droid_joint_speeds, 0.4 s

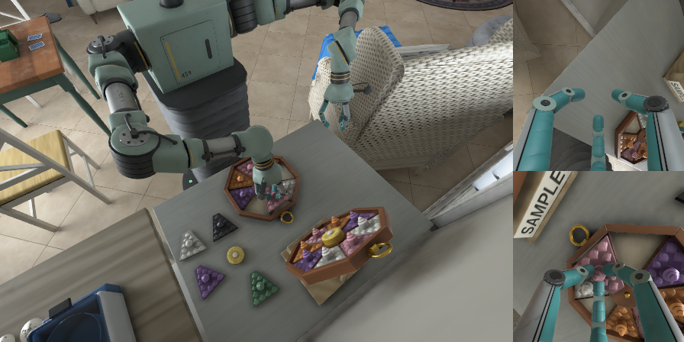R joints 91 12 -108 95 -129 79 50, 531 15 67, 26 8 -96, -92 -28 -27, 15, tips 0 -16 146, 14 7 146, -13 8 145. L joints 112 73 -122 125 -125 70 22, 455 349 134, 36 -10 -93, 90 -24 38, 46, tips 0 31 146, 27 -16 147, -27 -16 147. Torso joints 360. Base. Camera 792 -199 763, -45 26 -85, 55 83 -3

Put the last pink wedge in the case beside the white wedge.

[-0.01, -0.01, 0.00, -0.01, 0.00, 0.00, 0.00, 1.00, 0.000, 0.000, 0.000, 0.000, 0.000, 0.000, 0.000, 0.000, 0.000, 0.00, 0.00, 0.00, 0.00, 0.00, 0.00, 0.00, 0.67, 0.000, 0.000, 0.000, 0.000, 0.000, 0.000, 0.000, 0.000, 0.000, 0.000, 0.000, 0.000, 0.000]
